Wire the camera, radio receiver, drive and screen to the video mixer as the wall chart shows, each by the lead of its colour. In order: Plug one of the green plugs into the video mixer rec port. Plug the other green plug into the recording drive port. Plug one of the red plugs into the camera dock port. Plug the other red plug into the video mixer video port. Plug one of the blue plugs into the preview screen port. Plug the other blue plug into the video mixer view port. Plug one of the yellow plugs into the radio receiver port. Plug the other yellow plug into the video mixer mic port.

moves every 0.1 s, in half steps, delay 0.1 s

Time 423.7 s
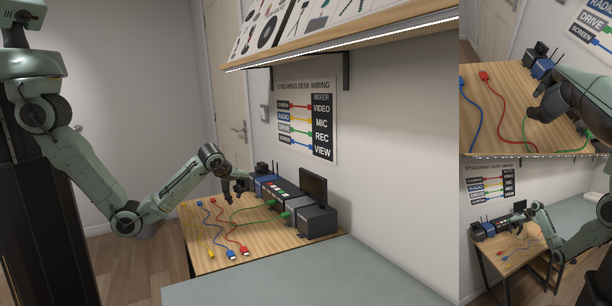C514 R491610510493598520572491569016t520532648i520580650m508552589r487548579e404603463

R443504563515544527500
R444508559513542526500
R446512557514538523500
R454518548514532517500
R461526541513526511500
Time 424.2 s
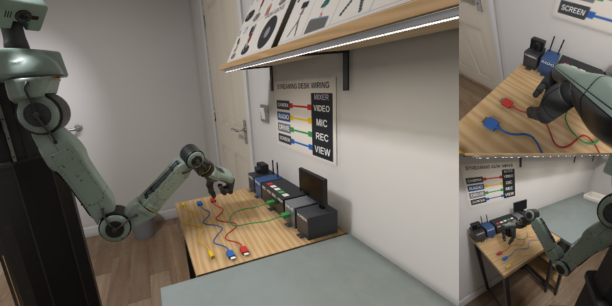C514 R477612525483592536592502539016t520532648i520580650m508552589r487548579e393607466

R472522529510518506500
R483514516507510502500
R492508508
hold
R500500500500500500500
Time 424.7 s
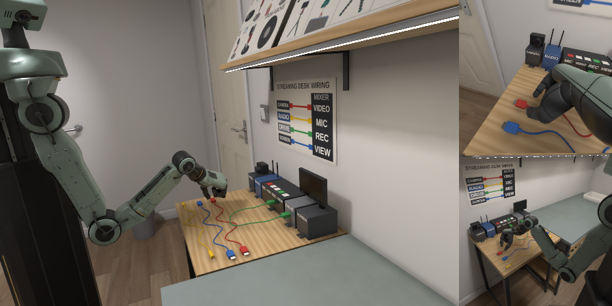C514 R471616532484588544596503527016t520532648i520580650m508552589r487548579e383609465

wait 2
R498504507
R493508514
R491514523
R491520529
R492522525
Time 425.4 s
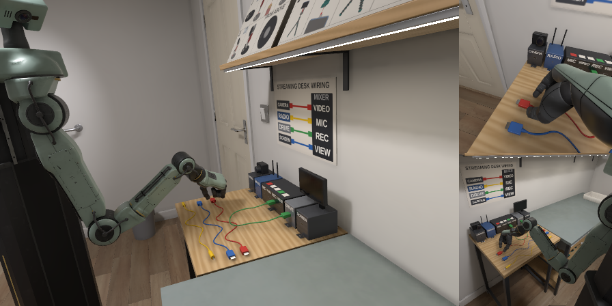C514 R470618535484588544596503527016t520532648i520580650m508552589r487548579e382609466

R494522516
R498518507
R499512502
R500506500
hold
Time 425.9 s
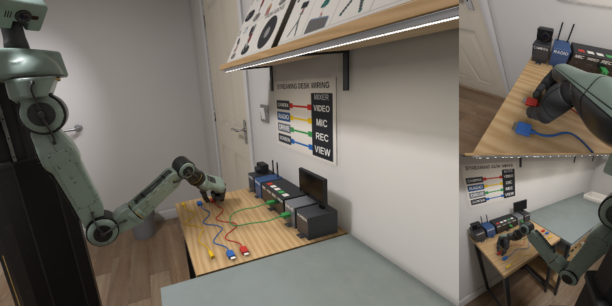C514 R469623539485588544596503527015t520532648i521580650m508552589r487548579e380610466

Ri499500501
hold
Rt500501500
Rt500504500i500497500
Ri501494500
Rt500504500
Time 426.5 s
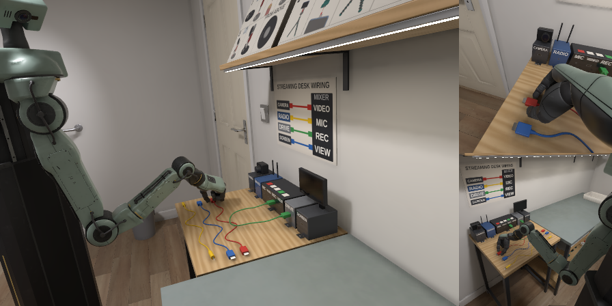C514 R469623539485588544596503527011t520535648i521578651m508552589r487548579e380610466

Rt500504500i501493499
Ri501493499
Rt499500500i500498499
Rt500502499i500496499m500500498r500500498
Rt500503499m500500496r500500497
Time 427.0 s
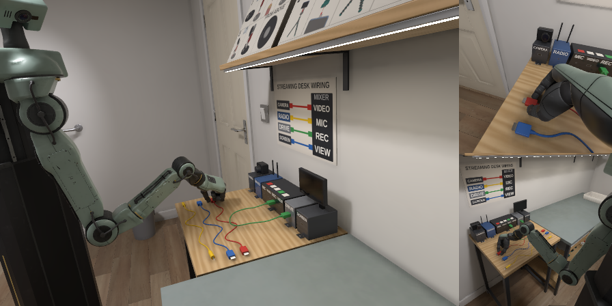C514 R469623539485588544596503527008t520536649i521574650m508552589r487548579e380610466

Rt500504499i500495499r500500496
Rm500500496
Rm500500497r500501497
hold
R498502499t501505499i501494499
R498496499t501510497i502490497m500500498r500501499
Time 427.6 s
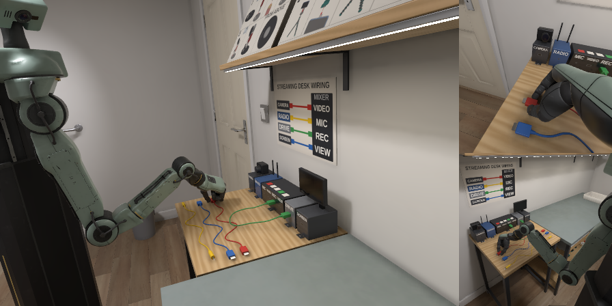C514 R469623539485588544596503527007t520537648i521573650m508553583r487549574e380610466

R498486500t501515496i502485495m500500497r500501497
R503470503500506500500t501511498i501490497m500500496
R510462506500516500500t501507499i501494499m500500496r500501497
R515460511500530500500i501493498r500501497
R520462516500542500500t501509497i501491497m500501497
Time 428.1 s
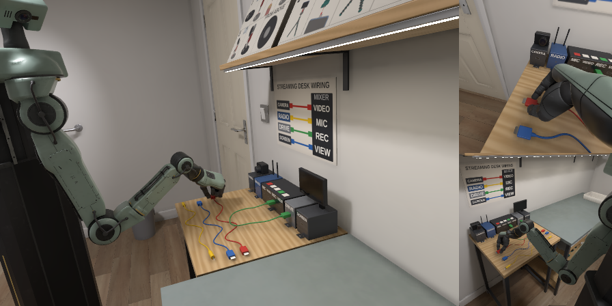C514 R470617539487588545598503521007t519537649i521572650m508553579r487551571e382609467

R526468520500548500500t501511497i501489496
R528476522500550500500t502513496i502489496r500500499
R526488522498552500500t502514496i502487496
R526494522498554500500t502515496i502486496
R529500524500554500500
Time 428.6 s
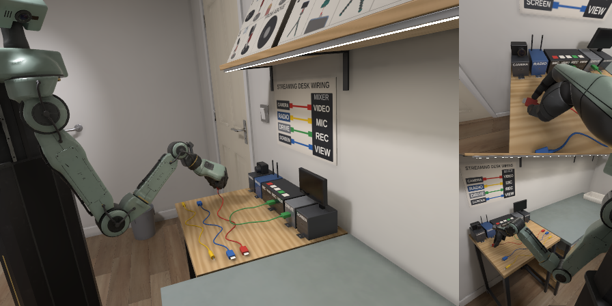C514 R478610544508588546597504476007t519537648i521572650m508554576r487551568e387607476

R529504524500552498500
R529504524498552499500
R529502526498554500500
R527502526500552500500
R529502526500552500500
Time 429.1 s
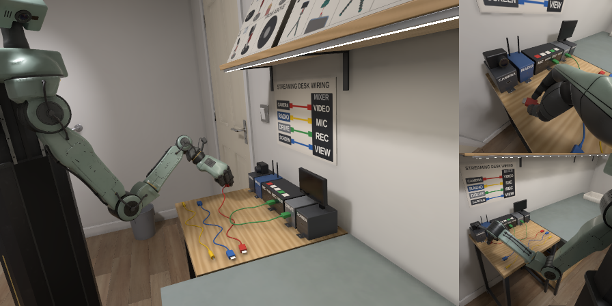C514 R488610551532588535569504427006t519538648i521572650m508554576r487551568e396598495

R530502523498550500500
R530502523498546500500
R530506520500536500500
R533510517500526500500
R534512514500514500500
